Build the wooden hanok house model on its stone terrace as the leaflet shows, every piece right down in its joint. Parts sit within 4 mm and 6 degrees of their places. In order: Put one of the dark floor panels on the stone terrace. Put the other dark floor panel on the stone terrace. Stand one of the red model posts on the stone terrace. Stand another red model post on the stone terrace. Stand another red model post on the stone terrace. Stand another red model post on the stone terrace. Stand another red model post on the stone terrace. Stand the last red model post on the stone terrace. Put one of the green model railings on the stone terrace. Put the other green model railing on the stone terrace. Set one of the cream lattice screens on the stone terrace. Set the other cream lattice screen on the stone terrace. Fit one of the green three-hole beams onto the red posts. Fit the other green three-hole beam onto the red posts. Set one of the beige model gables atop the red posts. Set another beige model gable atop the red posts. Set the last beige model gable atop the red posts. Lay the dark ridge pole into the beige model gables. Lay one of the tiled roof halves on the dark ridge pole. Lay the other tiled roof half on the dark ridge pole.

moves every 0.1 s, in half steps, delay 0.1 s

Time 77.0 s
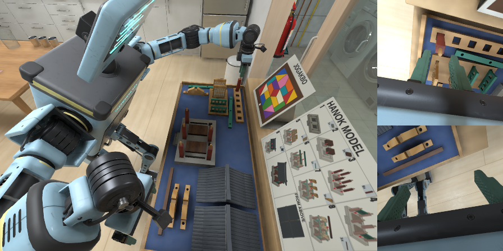C549 R467622279500600500473500404110e402592245 L572640465500600499488500401032e501600491

L500546500
L500546498
L500540498
L500532500
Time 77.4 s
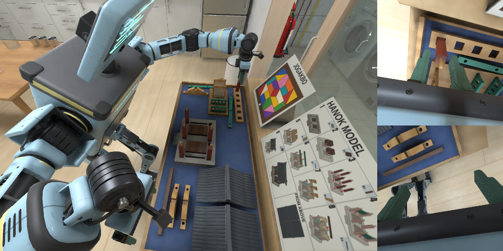C549 R467622279500600500473500404110e402592245 L572650465500600500488500401032e500605492

L500518500
hold
hold
L500500500500500500468
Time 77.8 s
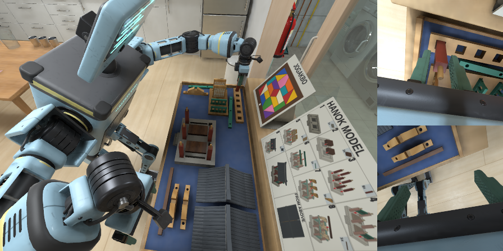C549 R467622279500600500473500404110e402592245 L572654465500600499488499401032e500606492

hold
hold
hold
L500498500
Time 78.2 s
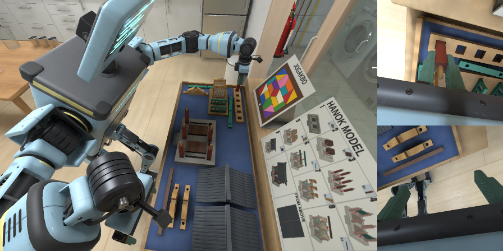C549 R467622279500600500473500404110e402592245 L572654465500600499488499401017e500606492

L500486500
L500474500e504484497
L500466500e502480498
L500458500e500480498
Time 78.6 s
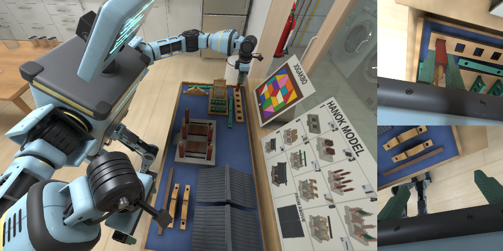C549 R467622279500600500473500404110e402591245 L572651465500600499488499401017e500605492

L500442498e505474493
L494430489
L477438464
L457458437
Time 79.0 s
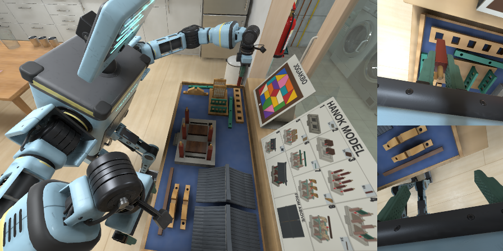C549 R467622279500600500473500404110e402592245 L571638463501600499488499401017e501600491

L446484423
L445498415
L443504413e503500495
L443506413e508498488
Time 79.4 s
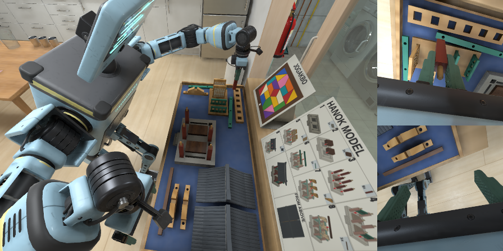C549 R467622279500600500473500404110e402591245 L560635446501600500488500401017e500599492

L443504413e509500484
L441504414e514502477
L443504415e515498473
L443508413e518500466
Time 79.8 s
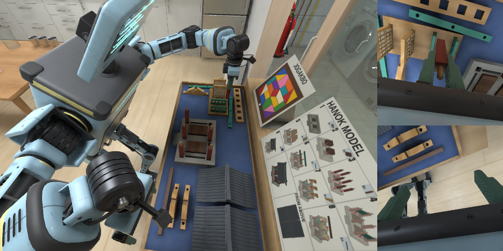C549 R467622279500600500473500404110e402591245 L547636428501600500488500401017e502599489

L442504411e519500462
L441504414e520498455
L443504415e521498449
L445506417500502500500e520496445
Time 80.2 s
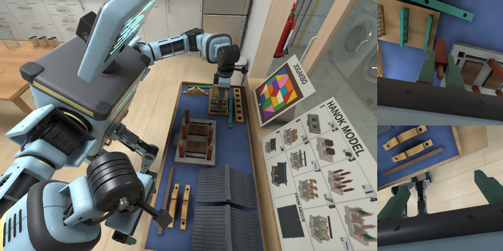C549 R467622279500600500473500404110e402592245 L535637409501600500488500401017e506599480

L449522426
L460532441
L477538464
L491534485
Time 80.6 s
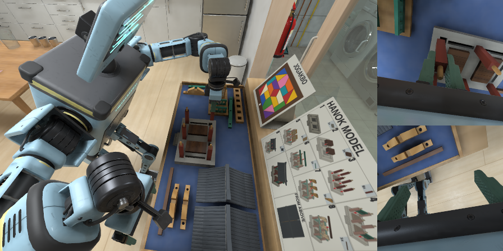C549 R467622278500600500473500404110e402591245 L525642394501600501487501401017e510600470

L500520498
hold
hold
L500500500
L500504500
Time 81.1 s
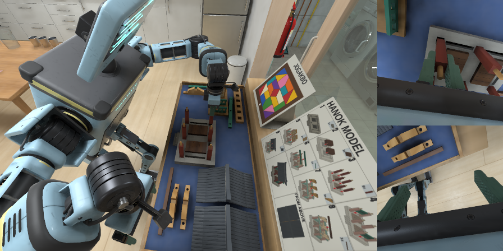C549 R467622279500600500473500404110e402591245 L524645394501600500487500401017e510602469

L500508500
L500510502500502500500
L500510502
L500508500
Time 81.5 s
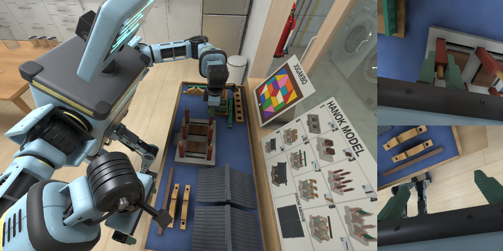C549 R467622279500600500473500404110e402591245 L524647394501600500487500401017e510603469

L500506500
L498506500
L498506500
L500506500
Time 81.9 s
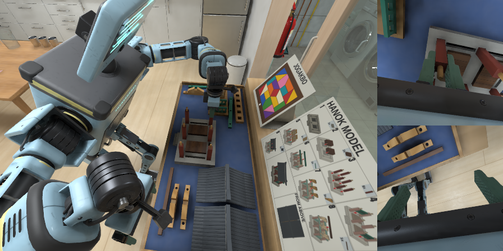C549 R467622279500600500473500404110e402591245 L524649394501600500486500401017e510604469

L500508500
L500510500
L500510500
L500510500
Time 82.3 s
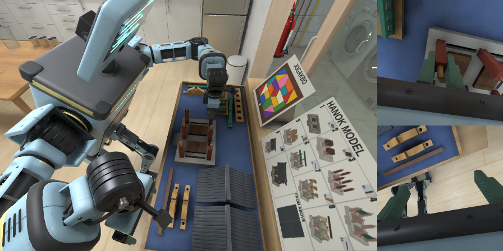C549 R467622279500600500473500404110e402591245 L524651394501600500486500401017e510605469

L500510500
hold
hold
L500500500
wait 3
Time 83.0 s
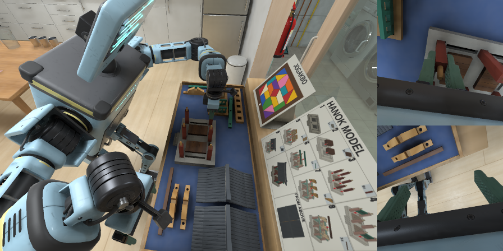C549 R467622279500600500473500404110e402591245 L524652394501600500486500401017e510605469

L500500500500500500512
L500502500
hold
hold
L500492500
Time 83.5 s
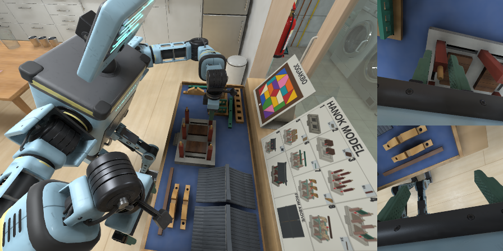C549 R467622279500600500473500404110e402591245 L524652394501600500486500401029e510605469

L500476500
L500454500
L500432500
L506428509
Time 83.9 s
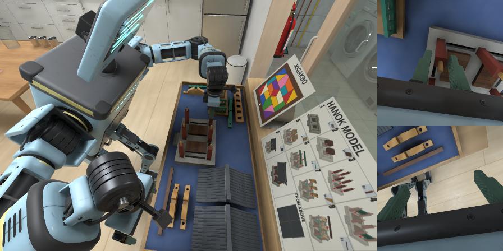C549 R467622279500600500473500404110e402591245 L524647394501600500486500401029e510603469

L519448533
L531476557500500500497
L539506574e481502559
L542530580500500500497
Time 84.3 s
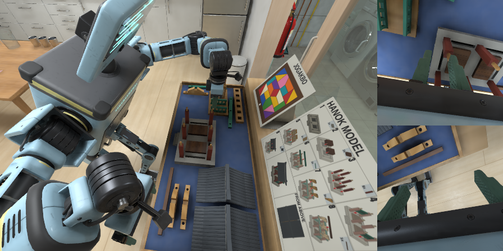C549 R467622278500600500473500404110e402591245 L528636400501600500486500401027e509599473

L539546576
L533556563
L522562543
L513560524500500500500
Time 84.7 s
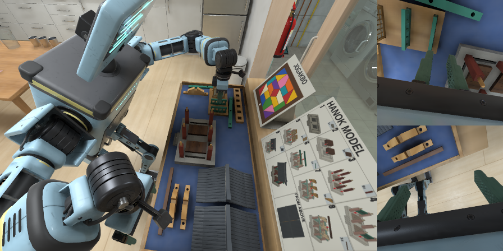C549 R467622279500600500473500404110e402591245 L536645416501600500486500401024e504603485

L504550511
L501532504
L500514502
L500504500
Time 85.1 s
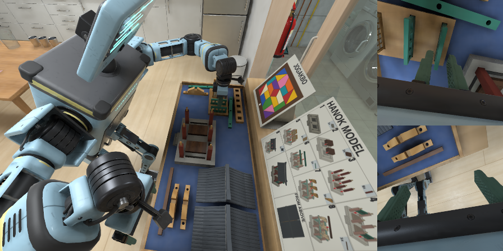C549 R467622279500600500473500404110e402591245 L538655419500600500486500401024e503608488

hold
hold
L500510500498498500500
L500522500498496500500
L500532500e498506502
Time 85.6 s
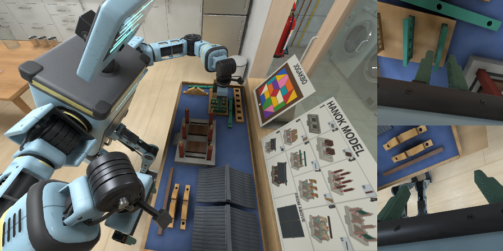C549 R467622279500600500473500404110e402591245 L538656419501600499487499401024e503609488

L500536500
L500532500
L500524500
L500512500
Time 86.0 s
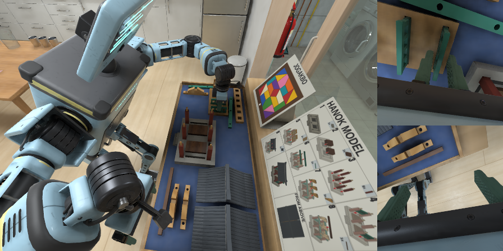C549 R467622279500600500473500404110e402591245 L538663419500600499488499401024e502611488

hold
hold
L500500500500500500476
hold
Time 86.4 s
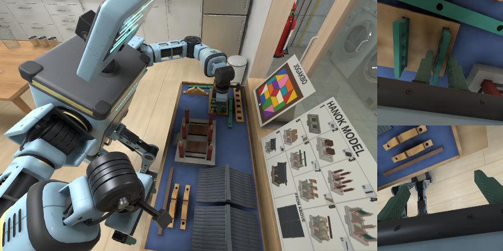C549 R467622279500600500473500404110e402591245 L538665419500600499488499401024e502611488

hold
hold
hold
hold
L500494500
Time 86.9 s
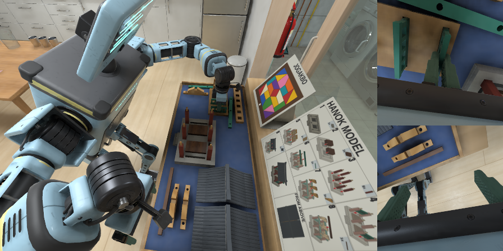C549 R467622279500600500473500404110e402591245 L538665419500600499488499401007e502611488

L500482500
L500468500
L500458500
L500442500
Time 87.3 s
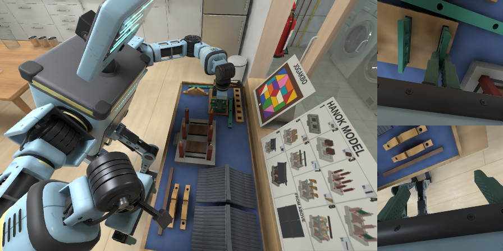C549 R467622279500600500473500404110e402591245 L538660419500600499488499401007e502610488

L500424500
L500406498e505456493
L499396496e507450484
L493396483e510450476
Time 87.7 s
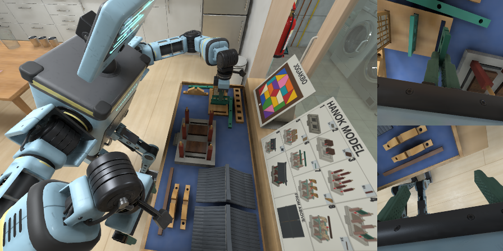C549 R467622279500600500473500404110e402591245 L538643419501600499488499401007e503604488

Re500500500 L482406459e513444463
L469434437e515444450
L461460416e519460439
L456484407e521478431
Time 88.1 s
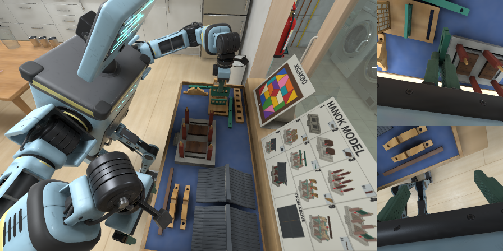C549 R467622279500600500473500404110e402591245 L533625409501600499488499401007e505592480

L454496401e521484421
L454502401500500500500
L452504399
L452504399500502500500
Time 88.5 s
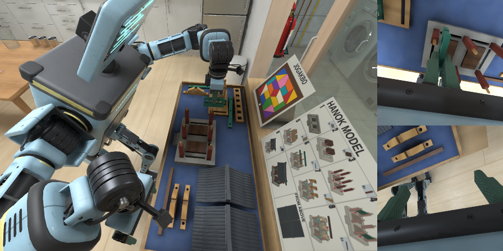C549 R467622279500600500473500404110e402591245 L523624388501600500488500401007e510588464

L454504401
L454502401e498488407
L454504401e492488406
L455514403e488496409
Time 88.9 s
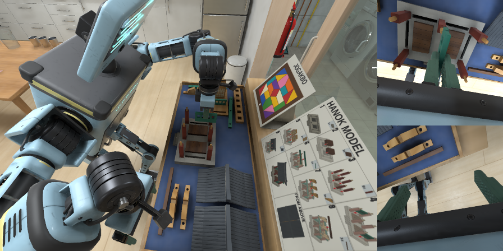C549 R467622279500600500473500404110e402591245 L513625366500600500487500401007e511587444

L458532408e487510411
L467554425e489522433
L476582448
L486596472
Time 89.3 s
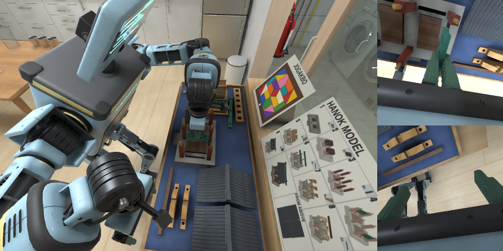C549 R467622278500600500473500404110e402592245 L504634348500600500487500401007e508588426

L496598489
L502584498
L500560500
L500536502
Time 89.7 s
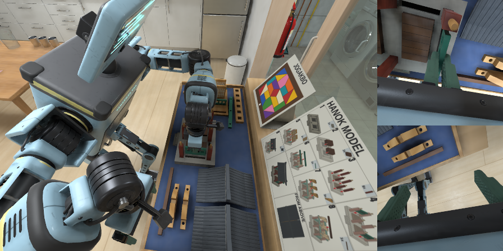C549 R467622279500600500473500404110e402592245 L504653346500600500487500401007e509599423

L500514502
hold
hold
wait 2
L500502500500500498500
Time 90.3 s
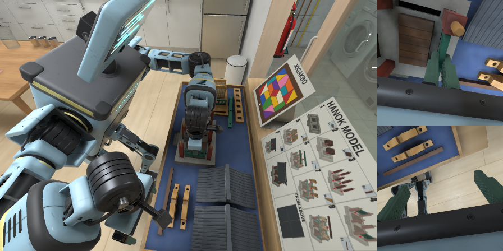C549 R467622279500600500473500404110e402592245 L504656346500600500487500401007e509602423

L500504500
L500504498501498496500e498490500
L500506498
L498506498500500498500
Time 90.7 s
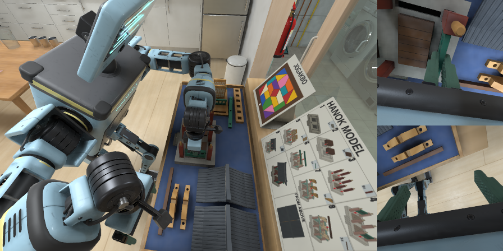C549 R467622279500600500473500404110e402591245 L504657346503600500488500401007e509601423

L498508502
L500506502
L502506500
L500506498
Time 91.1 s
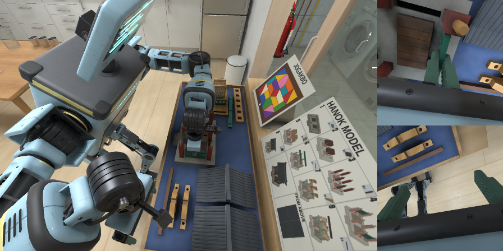C549 R467622279500600500473500404110e402591245 L504658346503600500488500401007e509601423

L500508500
L500510500
L500510500
L500510500
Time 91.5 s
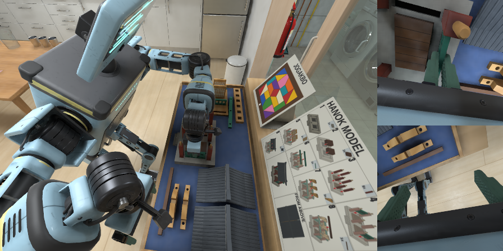C549 R467622279500600500473500404110e402591245 L504660346503600500488500401007e509602423

L500510500
L500508500
hold
hold
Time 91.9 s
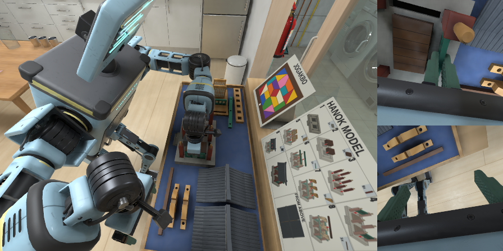C549 R467622279500600500473500404110e402591245 L504662346503600500488500401007e509603422

L500500500500500500512
hold
hold
hold
L500490500
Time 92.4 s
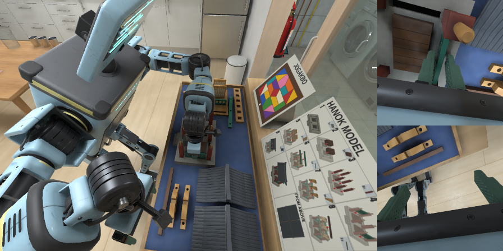C549 R467622279500600500473500404110e402591245 L504662346503600500488500401019e509603422

L500468500
L502442502
L503422506
L508414519e501452516
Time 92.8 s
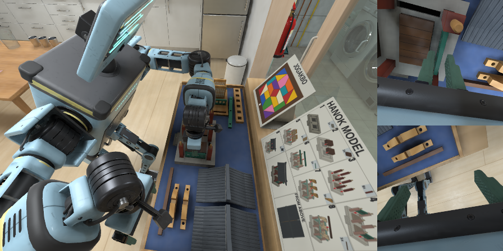C549 R467622279500600500473500404110e402591245 L504653346503600500488500401019e509600423

L518416539e505450536
L526434562
L536458581
L538486592
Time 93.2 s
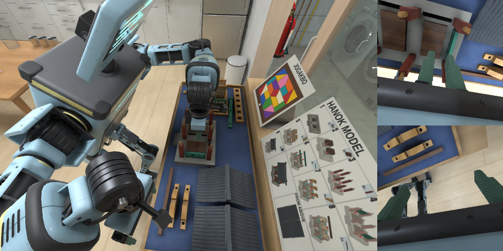C549 R467622278500600500473500404110e402591245 L508637356503600499488500401019e510591431

L541494594
L539498594500500502503e502500593
L539500596
L541498596
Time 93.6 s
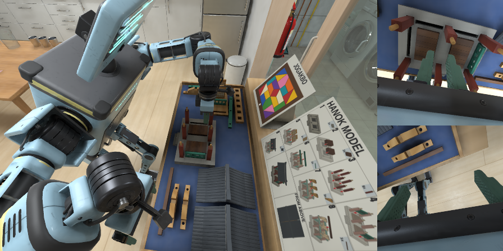C549 R467622279500600500473500404110e402591245 L516636377503600499488499401022e512591451

L541500594502500502500
L539500596
L539500596
L541500594e478506576
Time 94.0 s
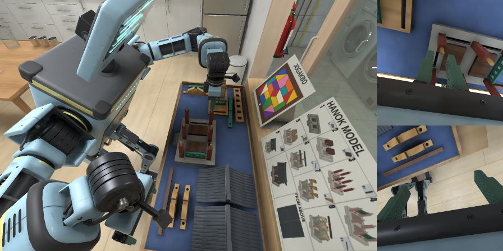C549 R467622279500600500473500404110e402591245 L525635397502600500488500401022e509593470

L541500596e471502571
L541500596500498502500e470504567
L541502594e471510561
L540516590e470514555
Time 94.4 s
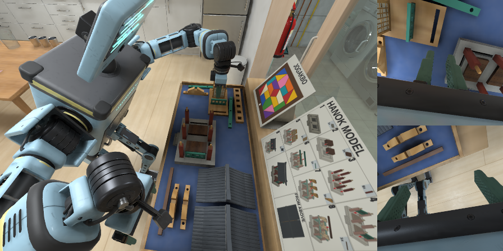C549 R467622279500600500473500404110e402591245 L534636418501600500488500401022e503595485

L534540583
L527562564500500500503
L518574539
L510570518
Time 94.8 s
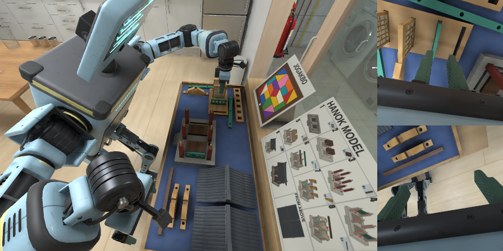C549 R467622279500600500473500404110e402591245 L541645434501600499488499401025e497600496

L503554506
L500532502
hold
L500502500
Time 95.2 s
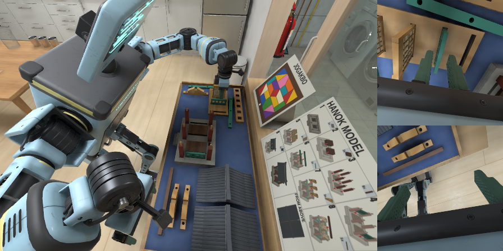C549 R467622279500600500473500404110e402591245 L541655435501600499488500401025e496604498

hold
hold
L493510497
L487520496502502502500
L489530498
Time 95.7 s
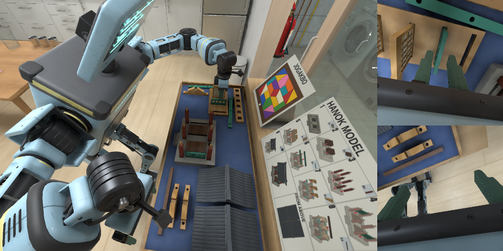C549 R467622279500600500473500404110e402591245 L540657435501600500488500401025e496605498

L494534499e498506502
L498534500e498504502
L500526500
L500516500
